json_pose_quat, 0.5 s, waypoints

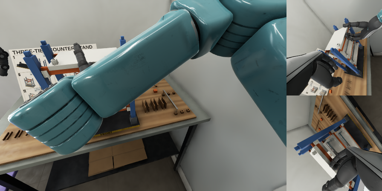R 531 41 1150, 92 10 37, 37 -5 -93, 44, tips 11 -2 125, 23 56 123, 5 57 120. L 520 249 1154, 0 0 -100, -77 64 0, 26, tips 15 -26 124, 21 -67 125, 5 -67 125. Base. Head -16 38. Camera 191 -24 1280, 76 -22 -61, -27 -96 0
{"right": {"position": [0.531, 0.041, 1.150], "rotation": [0.591, -0.435, 0.356, -0.579], "gripper": 0.044, "thumb": [0.011, -0.002, 0.125], "index": [0.023, 0.056, 0.123], "middle": [0.005, 0.057, 0.120]}, "left": {"position": [0.520, 0.249, 1.154], "rotation": [0.001, 0.422, -0.906, -0.002], "gripper": 0.026, "thumb": [0.015, -0.026, 0.124], "index": [0.021, -0.067, 0.125], "middle": [0.005, -0.067, 0.125]}, "base": [0.000, 0.000, 0.000], "head": [-0.278, 0.662]}

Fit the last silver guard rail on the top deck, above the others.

{"right": {"position": [0.513, 0.040, 1.150], "gripper": 0.043, "index": [0.023, 0.056, 0.122]}, "left": {"thumb": [0.016, -0.026, 0.124], "index": [0.021, -0.066, 0.125]}}
